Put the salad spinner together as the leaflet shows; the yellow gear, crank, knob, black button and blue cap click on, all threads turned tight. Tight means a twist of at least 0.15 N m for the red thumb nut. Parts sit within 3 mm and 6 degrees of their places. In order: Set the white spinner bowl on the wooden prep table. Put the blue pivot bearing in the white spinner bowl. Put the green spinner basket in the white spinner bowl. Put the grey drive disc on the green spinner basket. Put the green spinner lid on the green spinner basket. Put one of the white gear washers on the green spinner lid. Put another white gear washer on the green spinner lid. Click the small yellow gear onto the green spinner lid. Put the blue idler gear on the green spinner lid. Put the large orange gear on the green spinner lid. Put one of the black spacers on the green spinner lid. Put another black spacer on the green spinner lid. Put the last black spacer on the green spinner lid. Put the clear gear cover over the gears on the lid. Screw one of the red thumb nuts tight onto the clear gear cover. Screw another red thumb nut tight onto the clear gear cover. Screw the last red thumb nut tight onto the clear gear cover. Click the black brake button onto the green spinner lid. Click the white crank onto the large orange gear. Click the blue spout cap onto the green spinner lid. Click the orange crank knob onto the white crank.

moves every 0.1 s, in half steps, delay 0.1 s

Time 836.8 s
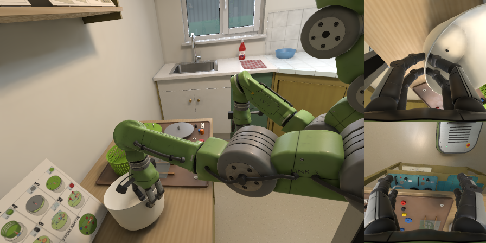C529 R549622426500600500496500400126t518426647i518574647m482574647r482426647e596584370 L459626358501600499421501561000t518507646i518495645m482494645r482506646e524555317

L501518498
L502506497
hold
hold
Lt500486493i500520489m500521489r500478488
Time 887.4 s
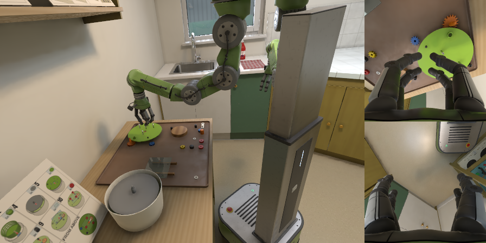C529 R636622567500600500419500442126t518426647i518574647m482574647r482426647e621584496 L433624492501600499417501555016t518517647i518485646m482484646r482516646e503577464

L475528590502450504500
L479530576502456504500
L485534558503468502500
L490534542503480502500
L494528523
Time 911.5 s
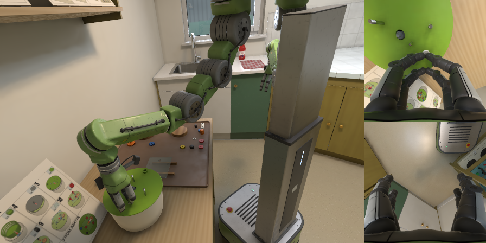C529 R636622567500600500419500442126t518426647i518574647m482574647r482426647e621584496 L439620353500600500567500426001t518508646i518491646m482495646r482507646e496567405

Lt500506500i500495500m500491500r500506500
Lt500507501i500492501m500489501r500508501
Lm500491501
hold
hold
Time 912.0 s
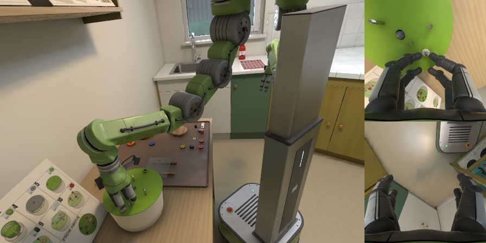C529 R636622567500600500419500442126t518426647i518574647m482574647r482426647e621584496 L439620353500600500567500426015t518516647i518484647m482485647r482515647e496567405

Lr500501500
L502490501
L502476501
L502474501
L503484502
hold
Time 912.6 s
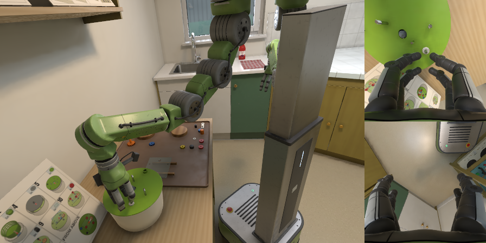C529 R636622567500600500419500442126t518426647i518574647m482574647r482426647e621584496 L439617353500600500567500426016t518516647i518484647m482484647r482516647e496566405

hold
hold
B497500504
B486501515
B472501532
B459502547
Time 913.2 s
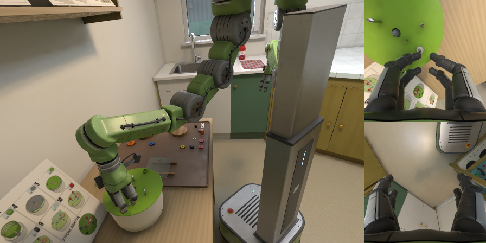C529 R634622567500600499420500439126t518426647i518574647m482574647r482426647e621584495 L443616348500600499569499428016t518516647i518484647m482484647r482516647e497566402

B450502556
B445502561
B446501560
B454501552
B465501539
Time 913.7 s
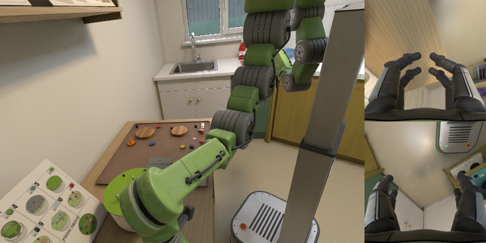C529 R629621549500600501434500425126t518426647i518574647m482574647r482426647e629584480 L486617296500600501583501444016t518516647i518484647m482484647r482516647e526566364

L494494515 B480501523
hold
hold
hold
hold
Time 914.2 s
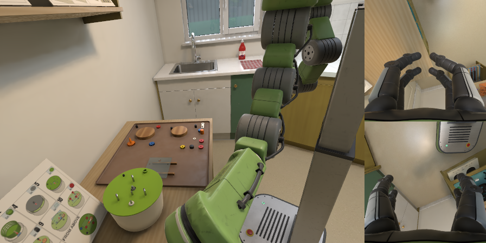C529 R627622547500600500439500421126t518426647i518574647m482574647r482426647e633585475 L498616286500600500586500448016t518516647i518484647m482484647r482516647e538566351

hold
hold
hold
hold
hold
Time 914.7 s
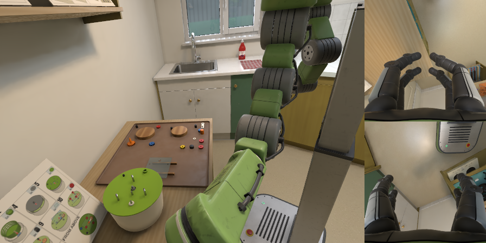C529 R627622546500600500439500421126t518426647i518574647m482574647r482426647e633584474 L499616285500600500586500448016t518516647i518484647m482484647r482516647e538566351

hold
L492486511t500502500i500498500m500498500r500502500
L485472521t500504500i500497500m500496500r500504500
L471468541500504500500t500503500i500497500m500497500
L456472562500510500500r500502500
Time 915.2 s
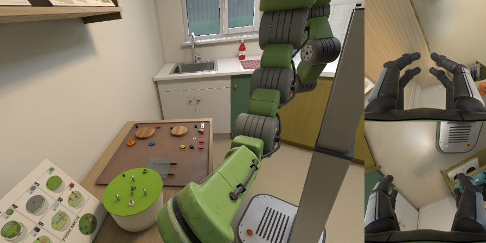C529 R627622546500600500439500421126t518426647i518574647m482574647r482426647e633584474 L496613288500600500585500448021t518519647i518482647m482482647r482518647e538566352

L442478584500518500500
L433480597500524500500
L432486604501528498500
L434490608501530498500
L439494609503530500500
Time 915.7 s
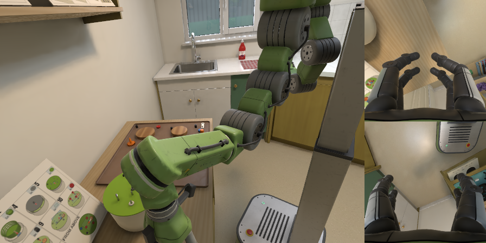C529 R627622546500600500439500421126t518426647i518574647m482574647r482426647e633584474 L480608311500600499574499433023t518519647i518481647m482481647r482519647e532568363

L442496611502528501500
Re500502500 L447498615502528501500e487500555
L454500615500528500500
L459502618500528500500
L463506619503528500500
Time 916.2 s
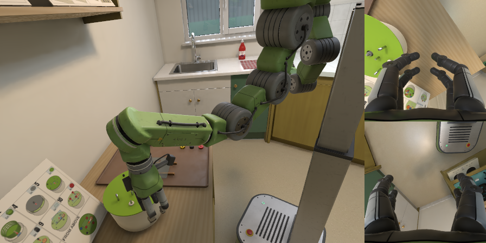C529 R627622546500600500439500421126t518426647i518574647m482574647r482426647e633585474 L466608340500600499554499416023t518519647i518481647m482481647r482519647e528569377

L468506620503530500500
L472506621502530501500
L481508622502528501500
L488508622502528501500
L494510624502528501500
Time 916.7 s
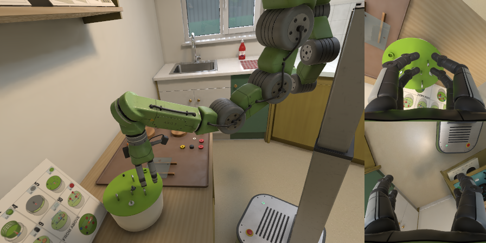C529 R627622546500600500439500421126t518426647i518574647m482574647r482426647e633585474 L458610372500600499531499405023t518519647i518481647m482481647r482519647e527572391

L500512626501528498500
L507514623501528498500
L513514623502528501500
L520518620502528501500
L525518619503528500500
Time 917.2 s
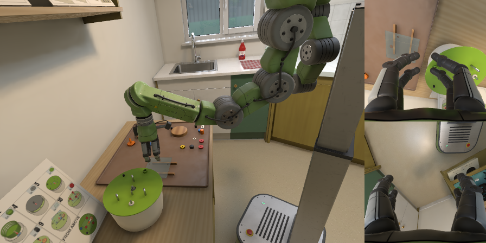C529 R627622547500600500439500421126t518426647i518574647m482574647r482426647e633585474 L458614404500600499506499400023t518519647i518481647m482481647r482519647e531576404

L531518618503530500500
L535520619502530501500
L542522616502528501500
L546524614501528498500
L551526611501528498500
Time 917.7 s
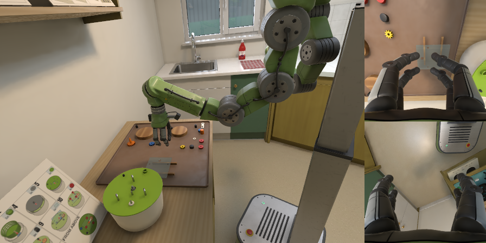C529 R627622547500600500439500421126t518426647i518574647m482574647r482426647e633585474 L466620435500600499480499402023t518519647i518481647m482481647r482519647e536580414

L555528609503528500500
L557530605503528500500
L560532602502528501500
L564536600502528501500
L564538596503526500500
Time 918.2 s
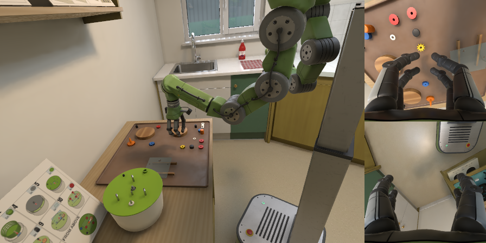C529 R627622547500600500439500421126t518426647i518574647m482574647r482426647e633585474 L480628463500600499456499410023t518519647i518481647m482481647r482519647e543584423

L560544585503518500500
L553546570
L541546552
L529542535
L514532518
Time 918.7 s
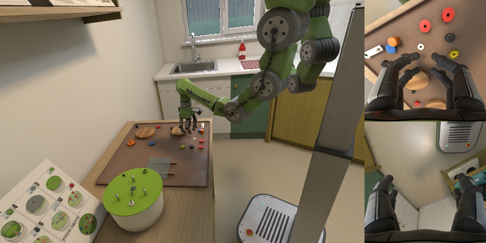C529 R627622547500600500439500421126t518426647i518574647m482574647r482426647e633585474 L493640483500600499446499416023t518519647i518481647m482481647r482519647e548587429

L506522505
L501510498
hold
hold
hold
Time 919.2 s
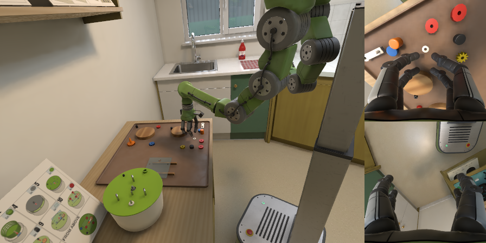C529 R627622547500600500439500421126t518426647i518574647m482574647r482426647e633585474 L495644484500600500447500415023t518519647i518481647m482481647r482519647e548588429

hold
hold
hold
L501500496
L502500494
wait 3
L501508498500502500500e499514502
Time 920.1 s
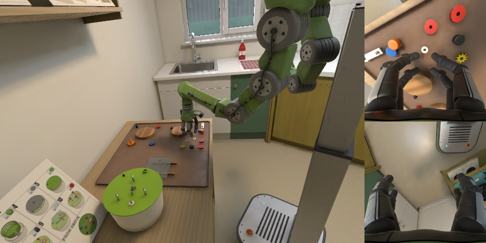C529 R627622547500600500439500421126t518426647i518574647m482574647r482426647e633585474 L495644484500600500447500415023t518519647i518481647m482481647r482519647e549588429

L504518498
L504526498
L503526500500500500500
L504526498
L502516497
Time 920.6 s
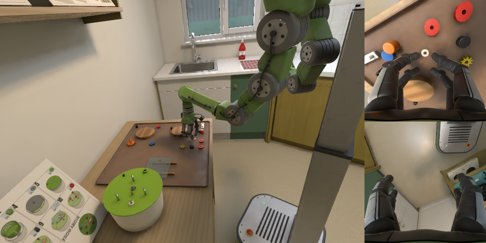C529 R627622547500600500439500421126t518426647i518574647m482574647r482426647e633585474 L495650484500600500446500416023t518519647i518481647m482481647r482519647e549591429

L501506498
L501502498
hold
Lt500497500i500503500m500503500r500497500
Lt500494500i500505500m500506500r500495500
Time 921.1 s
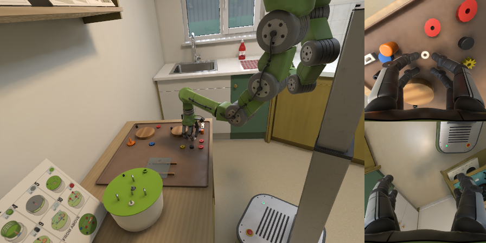C529 R627622547500600500439500421126t518426647i518574647m482574647r482426647e633585474 L495651484500600500446500416022t518519647i518481647m482481647r482519647e549591428

Li500505500r500495500
Lt500494500i500505500m500506500r500495500
Lt500494500i500505500m500506500r500495500
Lt500494500i500506500m500506500r500495500
Lt500500499i500501500m500506500r500495500
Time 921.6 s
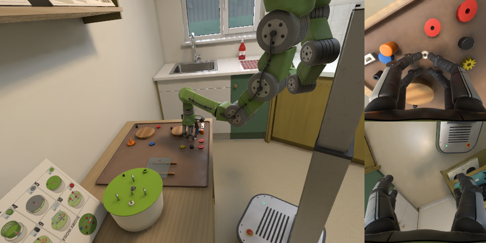C529 R627622547500600500439500421126t518426647i518574647m482574647r482426647e633585474 L495651484500600500446500416008t518511647i518487647m482489647r482512647e549591428

Lm500506499r500495499
Lr500494500
Lt500497499i500505498m500503498r500497498
Lt500493498i500510496m500508496r500493496
Lt500493498r500493496
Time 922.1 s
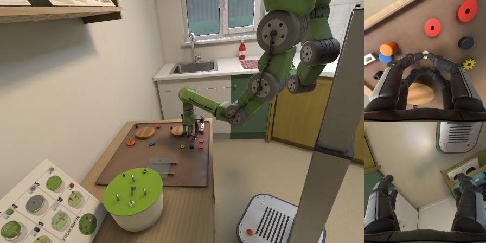C529 R627622547500600500439500421126t518426647i518574647m482574647r482426647e633585474 L495651484500600500446500416004t518509646i518490646m482494646r482507646e549591428

hold
hold
L500488497
L497476493
L489462477
L479452458
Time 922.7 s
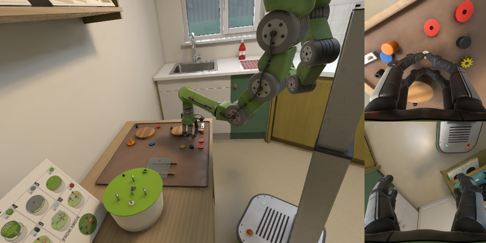C529 R627622547500600500439500421126t518426647i518574647m482574647r482426647e633585474 L495649483500600500446500416002t518509646i518490646m482495646r482507646e549591428

L466446434500502500500
L456444414500504500500
L448444398498504499500
L441444391498504499500
L439448387498504499500
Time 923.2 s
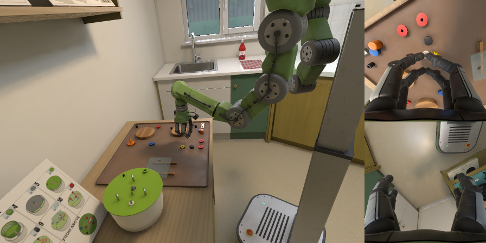C529 R627622547500600500439500421126t518426647i518574647m482574647r482426647e633585474 L486636465500600501444500417002t518509646i518490646m482495646r482507646e548590422

L440450385498504499500
L440454385497504500500
L438454384497504500500
L439458382497504500500
L439458382499504502500
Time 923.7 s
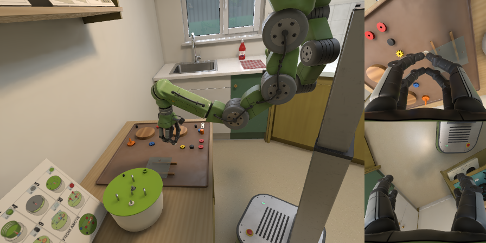C529 R627622547500600500439500421126t518426647i518574647m482574647r482426647e633585474 L470623436500600501441501419002t518509646i518490646m482495646r482507646e541584415

L439460382499504502500
L439462382499504502500
L439466382497504500500
L438470384497504500500
L439474382499504502500
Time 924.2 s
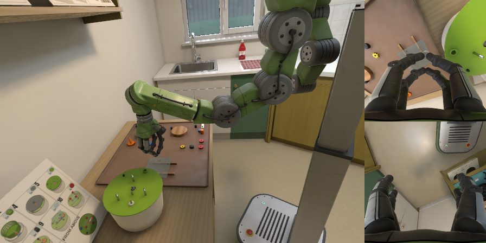C529 R627622547500600500439500421126t518426647i518574647m482574647r482426647e633585474 L455614406500600501439501421002t518509646i518490646m482495646r482507646e528575405

Re500502500 L439478382499504502500e443448449
L443486390499504502500
L452496406
L464512427
L473520449
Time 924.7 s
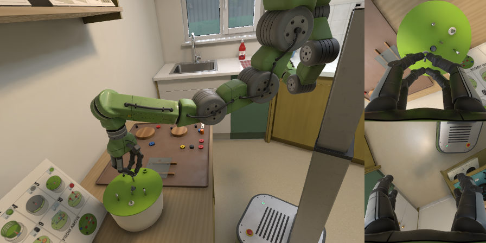C529 R627622546500600500439500421126t518426647i518574647m482574647r482426647e633585474 L440610377501600501436502423002t518509646i518490646m482495646r482507646e513563393

L485522472
L495516489
L502510501
hold
L503498502
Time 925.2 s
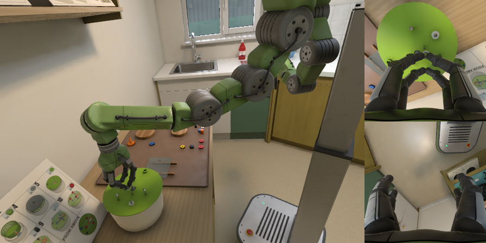C529 R627622546500600500439500421126t518426647i518574647m482574647r482426647e633585475 L436615370501600500436501423002t518509646i518490646m482495646r482507646e509562389

hold
hold
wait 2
L505496504
hold
hold
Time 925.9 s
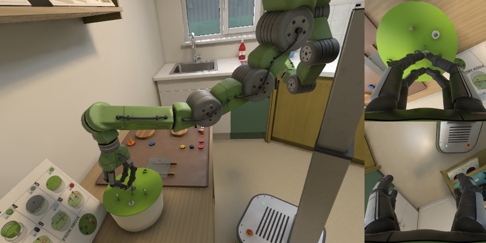C529 R627622546500600500439500421126t518426647i518574647m482574647r482426647e633585474 L436615370500600500436500423002t518509646i518490646m482495646r482507646e510562389

L503498500
hold
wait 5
L506498499
L510500497
L511502495
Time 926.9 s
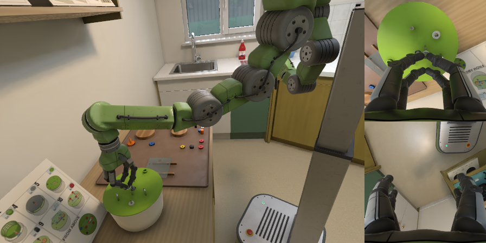C529 R627622546500600500439500421126t518426647i518574647m482574647r482426647e633585474 L436615370500600500436500423002t518509646i518490646m482495646r482507646e510562389

L511502495
L511502495
L510502497
L508502499
L506504499
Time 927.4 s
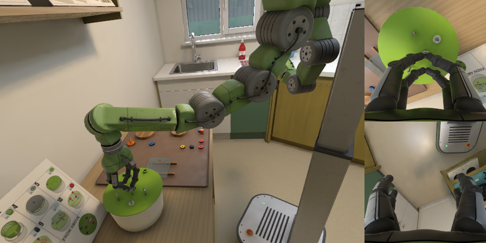C529 R627622546500600500439500421126t518426647i518574647m482574647r482426647e633585474 L438616369500600500436500423002t518509646i518490646m482495646r482507646e512564389

L503506500
L503506500
L503508500
L504508501
L504506501
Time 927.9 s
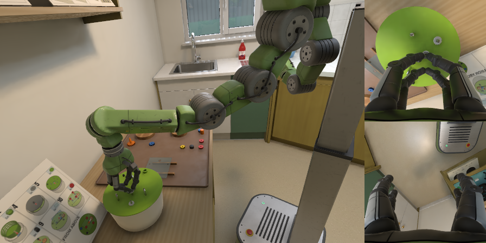C529 R627622546500600500439500421126t518426647i518574647m482574647r482426647e633585474 L438619369500600500436500423002t518509646i518490646m482495646r482507646e512565389

L503506500
L503508500
hold
hold
L503500502
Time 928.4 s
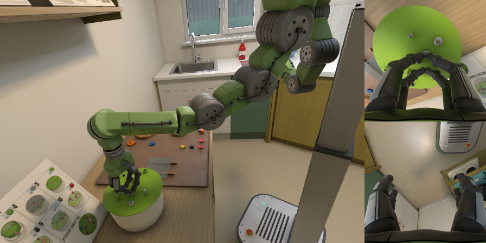C529 R627622546500600500439500421126t518426647i518574647m482574647r482426647e633585474 L438620369500600500436500423002t518509646i518490646m482495646r482507646e512565389

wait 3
Lt500497499i500505498m500504498r500496498
Lt500502500i500499500m500497500r500503500
Lt500506500i500495500m500490500r500508500
Lt500507501i500493501m500490501r500508501
Lt500506501
Lt500502500
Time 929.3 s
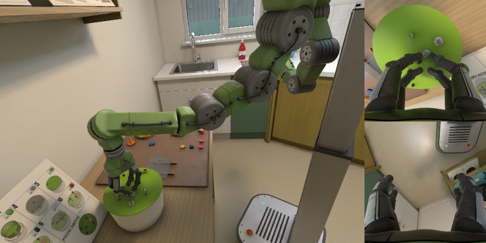C529 R627622546500600500439500421126t518426647i518574647m482574647r482426647e633585474 L438621369500600500436500423013t518515647i518486646m482486646r482514646e512565389

Li500499500
L503496500
L503486500
L504474501t500502500i500498500m500498500r500502500
L508460513499498502500t500507500i500493500m500492500r500508500
L515450528499492502500t500510500i500490500m500489500r500511500
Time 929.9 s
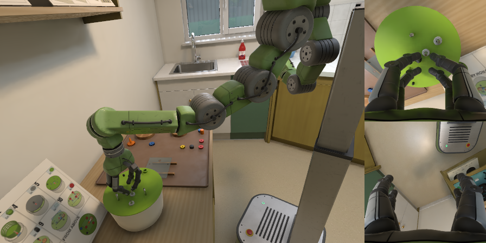C529 R627622546500600500439500421126t518426647i518574647m482574647r482426647e633585474 L438618369500600500436500423016t518516646i518484647m482484647r482516647e512565389

L526460553500478500500
L537476576501466498500m500495500r500505500
L545494592501456498500
L546504597501454498500
L547512596501452498500
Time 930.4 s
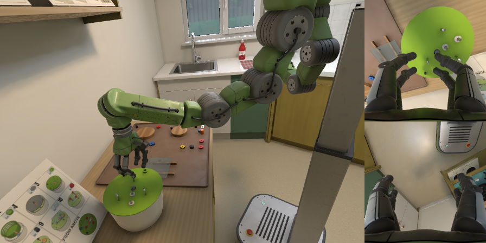C529 R627622546500600500439500421126t518426647i518574647m482574647r482426647e633585474 L445611384499600500454499411036t518526646i518474647m482474647r482526647e519568396

L545518594501452498500
L545522594501452498500
L545524594501454498500
L544528593501454498500
L544530593501454498500
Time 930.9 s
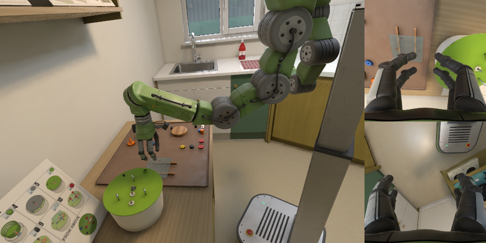C529 R627622546500600500439500421126t518426647i518574647m482574647r482426647e633585474 L456615408499600499495499400036t518526646i518474647m482473647r482527647e529577407

L543532590501454498500
L545534589500452500500
L545536589502452501500
L543536588503454500500
L543540588503454500500
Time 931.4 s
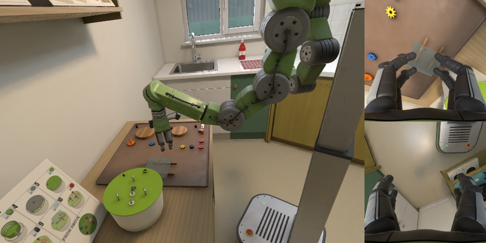C529 R627622547500600500439500421126t518426647i518574647m482574647r482426647e633585474 L466624432499600499537499407036t518526646i518474647m482473647r482527647e537586414

L540542585500454500500
L537542578500458500500
L534540569503464500500
L527540554503476500500
L520538541
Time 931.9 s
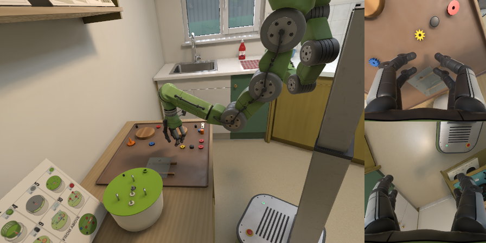C529 R627622547500600500439500421126t518426647i518574647m482574647r482426647e633585474 L476635454500600499569499427036t518526646i518474647m482473647r482527647e542590420

L514530525502498501500
L506520512
L503510502
hold
hold
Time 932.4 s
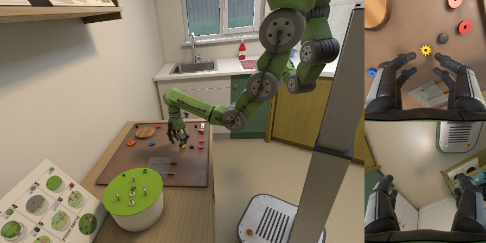C529 R627622547500600500439500421126t518426647i518574647m482574647r482426647e633585474 L479642460500600499572499430036t518526646i518474647m482473647r482527647e544592422

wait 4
L501500498
hold
hold
hold
L502508497
L502518497
L502528497502500501500
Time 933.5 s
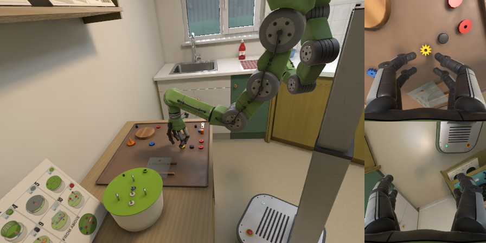C529 R627622547500600500439500421126t518426647i518574647m482574647r482426647e633585474 L479643460500600499572499430036t518526646i518474647m482473647r482527647e544592421

L501530498
L501524498
L501516498
hold
hold
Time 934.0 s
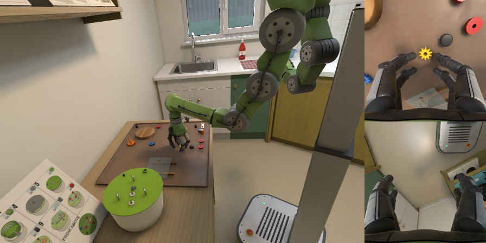C529 R627622547500600500439500421126t518426647i518574647m482574647r482426647e633585474 L479650460500600500572500430036t518526646i518474647m482473647r482527647e545593421

hold
Lt500496500i500505500m500506500r500495500
hold
Lt500496500i500505500m500506500r500495500
Lt500496500i500505500m500506500r500495500
Lt500496500i500505500m500506500r500495500
